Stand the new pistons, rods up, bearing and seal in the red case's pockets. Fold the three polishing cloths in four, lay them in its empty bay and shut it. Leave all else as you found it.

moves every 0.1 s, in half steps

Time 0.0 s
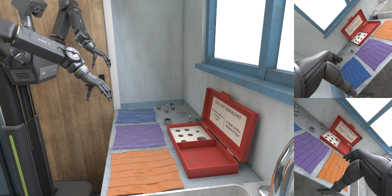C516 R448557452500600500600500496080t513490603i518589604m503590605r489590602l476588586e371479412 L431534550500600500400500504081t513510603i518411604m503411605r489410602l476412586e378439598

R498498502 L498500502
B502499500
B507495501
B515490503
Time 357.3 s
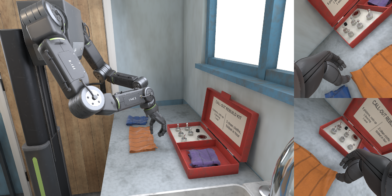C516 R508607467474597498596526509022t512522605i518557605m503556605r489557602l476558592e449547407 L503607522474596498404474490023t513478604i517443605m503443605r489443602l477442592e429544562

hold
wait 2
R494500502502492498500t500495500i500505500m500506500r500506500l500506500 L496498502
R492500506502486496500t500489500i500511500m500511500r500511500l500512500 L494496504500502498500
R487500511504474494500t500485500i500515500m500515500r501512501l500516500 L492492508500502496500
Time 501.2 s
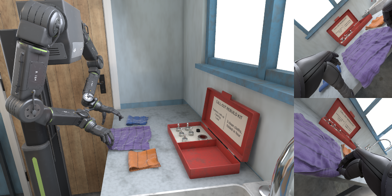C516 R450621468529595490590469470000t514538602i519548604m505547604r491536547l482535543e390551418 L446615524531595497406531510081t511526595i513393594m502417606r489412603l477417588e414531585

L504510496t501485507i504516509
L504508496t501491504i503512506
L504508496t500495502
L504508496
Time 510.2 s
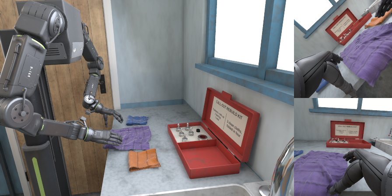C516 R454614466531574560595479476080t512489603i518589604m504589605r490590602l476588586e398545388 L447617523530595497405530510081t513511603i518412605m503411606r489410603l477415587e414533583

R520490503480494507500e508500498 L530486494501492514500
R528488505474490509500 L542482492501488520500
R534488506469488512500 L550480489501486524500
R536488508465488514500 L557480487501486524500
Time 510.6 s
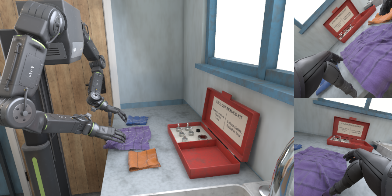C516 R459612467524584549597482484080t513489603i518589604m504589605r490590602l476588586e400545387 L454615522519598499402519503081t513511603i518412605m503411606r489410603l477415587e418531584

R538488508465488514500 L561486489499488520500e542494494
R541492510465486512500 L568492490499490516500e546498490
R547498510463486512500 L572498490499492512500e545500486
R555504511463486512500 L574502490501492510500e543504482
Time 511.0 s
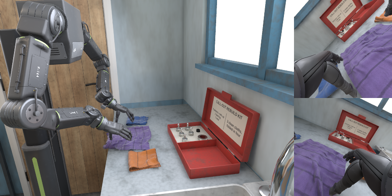C516 R466612468514594531599487494080t513489603i518589604m504589605r490590602l476588586e408547389 L465614520509600500400509497081t513511603i518412605m503411606r489410603l477415587e425531582

R561506513463486512500 L574504492501492510500e543504480
R563510513463486512500 L574504492501492510500e543502480
R561510513465486512500 L568502492498492508500e541502480
R557510511467486512500 L562502491498494508500
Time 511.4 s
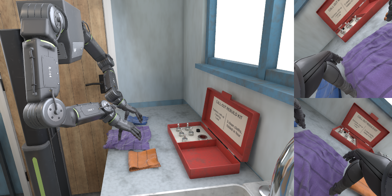C516 R477614469505599511600494505080t513489603i518589604m504589605r490590602l476588586e420550395 L477615519504600500400503493081t513511603i518412605m503411606r489410603l477415587e432531579

R544510508472488509500 L550506493500494506500
R532514506480492507500 L536512496500496504500
R522520503 L522518497
R514524501 L514522499
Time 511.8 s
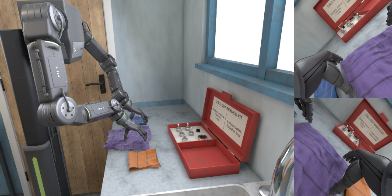C516 R482617470501600500600499510080t513489603i518589604m504589605r490590602l476588586e427552401 L484617518501600500400501491081t513511603i518412605m503411606r489410603l477415587e436532575

R508526500 L508522500
R506524500 L506520500500500500500
hold
L500506500
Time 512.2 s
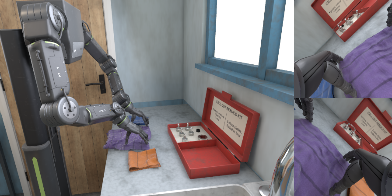C516 R483620470501600500600499510080t513489603i518589604m504589605r490590602l476588586e428552403 L485620518501600500400501491081t513511603i518412605m503411606r489410603l477415587e436534573

hold
hold
hold
R498500498
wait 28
R496504498 L498504496
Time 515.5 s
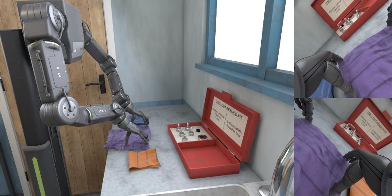C516 R483621470501600500600499509080t513489603i518589604m504589605r490590602l476588586e428552403 L485621518501600500400501491081t513511603i518412605m503411606r489410603l477415587e436534573

R494510498 L496508494
R492514498 L496512494
R494514500 L496514492
R494512498498500500500 L496512494
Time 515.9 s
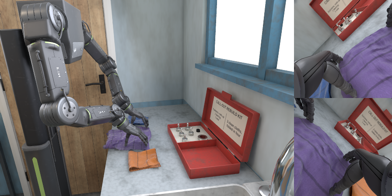C516 R483623470501600500600499510080t513489603i518589604m504589605r490590602l476588586e427552403 L484623517501600500400501491081t513511603i518412605m503411606r489410603l477415587e436535572

R496510498 L496510496
R496508498 L496508498
R498508500 L496506498
L498504498
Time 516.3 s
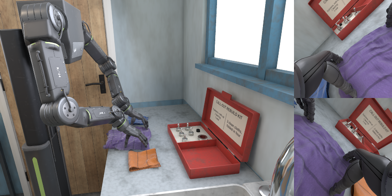C516 R482624470501600499600499509080t513489603i518589604m504589605r490590602l476588586e427553404 L484624517501600500400501491081t513511603i518412605m503411606r489410603l477415587e436536571

R500502500
R504500500500498500500m500501500 L504500500
R508500500 L506500502m501500500
R514500499500496500500e520496497 L510500503
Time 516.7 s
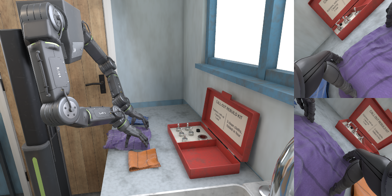C516 R483625470501600499599499510080t513489603i518589604m504590605r490590602l476588586e427553405 L485624517501600500400501491081t513511603i518412605m503411605r489410603l477415587e436536571

R518500499500494500500 L510500503m501499500
R522500499500494500500 L512500503
R520500499500494500500 L512500503
R522500499500494500500 L512500505
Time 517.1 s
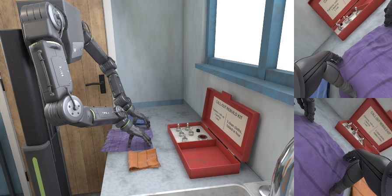C516 R487625470501600499599499514080t513489603i518589604m504590605r490590602l476588586e431552404 L487624518501600500400501491081t513511603i518412605m504410605r489410603l477415587e437536571

R520500499502494500500 L512500505e512494497
R522500499502494500500 L512500505m499499500
R522500499500494500500 L512500505
R522500499500494500500 L510500503
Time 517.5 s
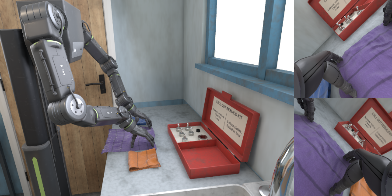C516 R491625470502600500598498517080t513489603i518589604m504590605r490590602l476588586e434551404 L489625519501600500400501491081t513511603i518412605m503410605r489410603l477415587e438535570

R520500499500494502500 L510500505
R520500499500492500500m499500500 L512500505
R520500499m499500500 L512500505
R520500499500494500500m499500501 L512500503
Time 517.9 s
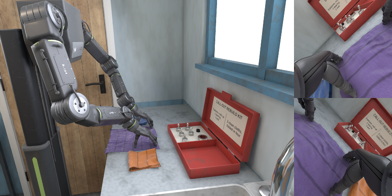C516 R494625470502600500598498521080t513489603i518589604m503590605r490590602l476588586e436551404 L492625520501600500400501491081t513511603i518412605m503410605r489410603l477415587e439535570

R522500501500494500500m500500501 L512500503m500500499
R522500501500494502500 L512500505
R520500499500494502500 L512500505
R520500499500494502500 L512498505
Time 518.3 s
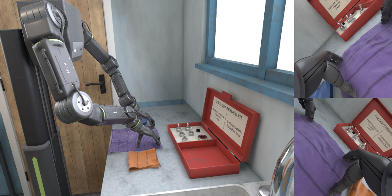C516 R498624470501600500597499525080t513489603i518589604m503589606r490590602l476588586e439550405 L494625520501600500400501491081t513511603i518412605m503410604r489410603l477415587e440534570

R518502499500494500500 L510498503m500500501
R512502499 L506498502
hold
hold
hold
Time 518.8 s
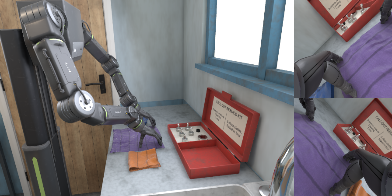C516 R500624470502600500596498527080t513489603i518589604m503589605r490590602l476588586e441549405 L495624521501600500400501491081t513511603i518412605m503410605r489410603l477415587e441534570

hold
Rm501501499
hold
hold
Rm500501500
Lm500501500
hold
hold
hold
hold
Rm500500501
hold
hold
hold
hold
Lm501500500
hold
hold
Lm499500500
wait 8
Rm499500499
hold
Lm501500500
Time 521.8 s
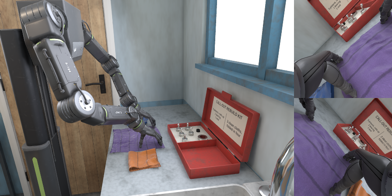C516 R500625470501600500596499527080t512489603i518589604m503590605r490590602l476588586e441549405 L495624521501600500400501491081t513511603i518412605m503410605r489410603l477415587e441534570

hold
hold
Rm500500501
hold
hold
Lm499499501
hold
hold
hold
Lm500501500
Rm500499500 Lm500501499
hold
hold
Rm500499501
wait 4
Rm501499500
hold
R498500498
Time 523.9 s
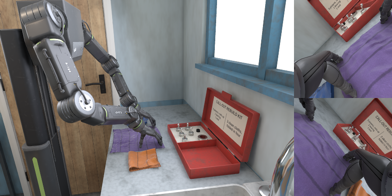C516 R501625470502600500596498527080t512489603i518589604m504590605r490590602l476588586e441549405 L495625521501600500400501491081t513511603i518412605m503410605r489410603l477414587e441534570

R498492500 L498490500
R498482500 L498482500502500498500
R498474500502500498500 L496474500502500496500
R494470498t500509502i499493502m499498500r500496500l500498501 L494470498502498496500t500497501i500503501m500504501r500502500l500503502
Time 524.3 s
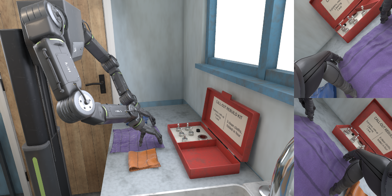C516 R501622470502600500596498527080t512489603i518589604m504589605r490589602l476588586e441549404 L495622521502600500400502491081t513510603i518412605m503410605r489410603l477414587e440533571

R484470497502500494500t500514502i499487502m499492500r500491500l501494503 L484470495502498494500t500492501i500508500m500509500r500508500l500508504
R472472495502502492500t500509501i500486501m499489500r500487500l501492504 L472472493502500492500t500488501i500512500m500512500r500511499l500509504e489494517
R453476490503504490500t500505500i500495500m500489500r500489500l500494503e464504472 L453476490501500488500t500488501i500510500m500511500r500510499l500504502e479500517
R435478489503506488500t500504500i500498500m500495500r500494500l500493503e450504471 L435480487501500486500t500491501i500502501m500502500l500502501e467504518
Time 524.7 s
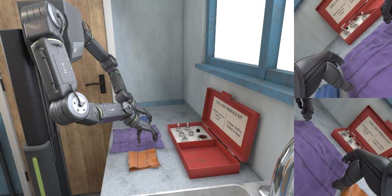C516 R496617469507600502597493525062t513501605i518575606m503577605r490575602l477580590e437549400 L490617520507600501401507490061t513497605i517425606m503424605r489423602l477422591e438532574

R419480486503508484500t500502500i500501500m500499500l500496501e436504469 L419480486501500484500t500500499i500502500m500501500r500502500e457510516
R409480487505510482500t500506501i500497500m500499500l500497501 L411480483501500482500t500499500i500501500m500501500r500503500l500502501e451512513
R405482485505510482500t500502500i500500499m500498500 L409482483501500482500t500486500i500508500m500506500e450514509
R407486485505510482500t500503500i500501500m500499500 L407486483501500482500t500499500i500500499m500502500
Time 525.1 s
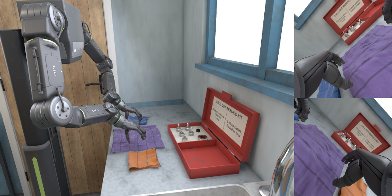C516 R481614467517599503597483520056t513506605i518574605m503575605r490575602l477576591e425550395 L476614518517598502402518490049t513489605i517429606m503426605r490426602l477424591e430534576

R409492487503508482500t500510499i500497500m500497499 L411492483501500482500t500494500i500503500m500502500e436522499
R411498487503508484500t500501500i500498500m500499500 L413498485501500482500t500506499i500497500m500499500e422526494
R413502487503508484500t500496500i500499500m500499500 L415502486503500484500i500498500e411528491
R413506487503508484500t500494500 L413506487503500484500e407526487
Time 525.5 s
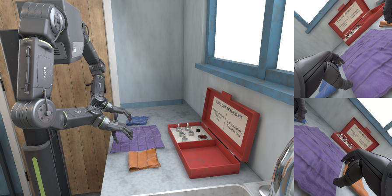C516 R467613465527596504595473515054t513507605i517573606m503574605r490575602l477576591e413549392 L461613515527596503404527490055t513494604i517427606m503426605r490426602l477424592e418538576

R415506486501508484500 L417506486503500484500e407522483
R421508488501508486500 L421508488501500486500e411516481
R433510489501506488500 L433510489501500488500m500501500e421512480
R448514493501504490500 L447514491501500490500e437510479
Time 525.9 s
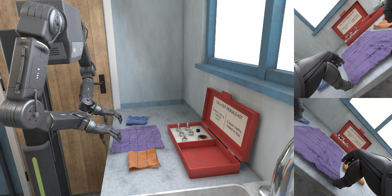C516 R455614463534594504593466511055t513505605i517573606m503574605r490575602l477576591e404548392 L450614514534594504407534491056t513495604i517426605m503426605r490426602l477424592e403541573

R466520494502504492500 L466520494502500492500e455510478
R480522497 L480522497e469508482
R490526499 L490524499e479508483
R494526498 L496526498e483508483
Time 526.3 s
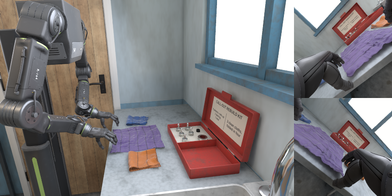C516 R450618463537593504592462509055t513505605i517573606m503574605r490575602l477576591e402548394 L445618513537593504408538491056t513495604i517426605m503427605r490426602l477424592e396543570

R498528498 L498528500e487508483
R500526498 L500526500e487508483
R500526500 L500526500
R500522500 L500522500
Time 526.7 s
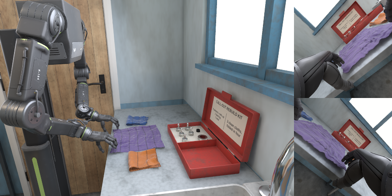C516 R450623463537593504592462509055t513505605i517573606m503574605r490575602l477576591e402549396 L445623513537593504408538491056t513495604i517426605m503427605r490426602l477424592e394544567

R500514500 L500514498
hold
R500502500 L500502500
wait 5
L500500500
hold
L502502500
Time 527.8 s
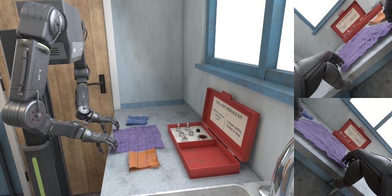C516 R450624463537593504592463509055t513505605i517573606m503574605r490575602l477576591e403550397 L445624513537593504408538491056t513495604i517426605m503427605r490426602l477424592e394545566

hold
L500500500
hold
hold
R502504500 L500502500
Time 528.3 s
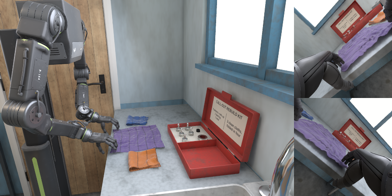C516 R450624463537593504592463509055t513505605i517573606m503574605r490575602l477576591e403550397 L445625513537593504408538491056t513495604i517426605m503427605r490426602l477424592e394545566

R502508500 L500506500
R502510500 L500508500
R502510500 L500508500
R502510500 L500508500
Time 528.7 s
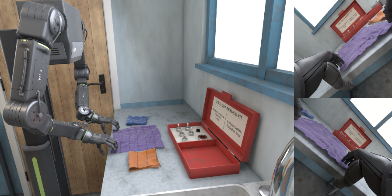C516 R451626463537593504592462509055t513505605i517573606m503574605r490575602l477576591e403550398 L445626513537593504408538491056t513495604i517426605m503427605r490426602l477424592e395545565

R502510500 L498508500498500500500
R502508500 L498508498
R502508500 L498508498
L500506498
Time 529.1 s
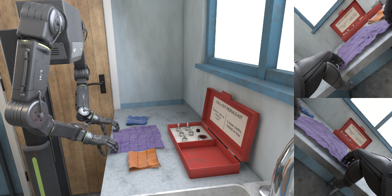C516 R451628463537593504592462509055t513505605i517573606m503574605r490575602l477576591e403551399 L445627513537593503408538490056t513495604i517426605m503427605r490426602l477424592e395546565

R500504498
hold
L500500500
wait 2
R500500500t500501500r500496500l500496500 Lt500497500i500501500r500504500l500504500
R498500500t500506500i500498500m500498500r500494500l500495500 L498498500t500492500i500503500m500502500r500506500l500506500
